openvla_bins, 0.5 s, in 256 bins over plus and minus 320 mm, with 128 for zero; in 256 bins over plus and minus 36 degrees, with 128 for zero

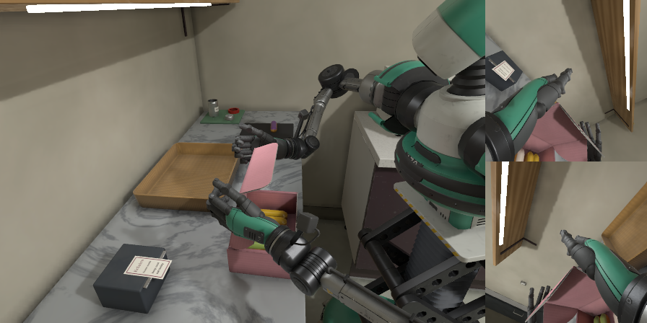R 19 -31 743, -45 25 -86, -89 -21 41, 0, tips 64 96 80, 23 80 105, 5 84 111, -13 78 105, -32 69 91. L -5 49 600, -10 -67 74, 100 -6 8, 0, tips 65 -96 80, 23 -80 105, 4 -84 112, -13 -79 106, -32 -69 91. Base. Camera 564, -5 -87 -48

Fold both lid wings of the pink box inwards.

125 128 126 120 165 150 0 128 128 128 128 128 128 128 128 128 128 128 128 128 128 128 126 125 129 135 89 106 0 128 128 128 128 128 128 128 128 128 128 128 128 128 128 128 128 128 128
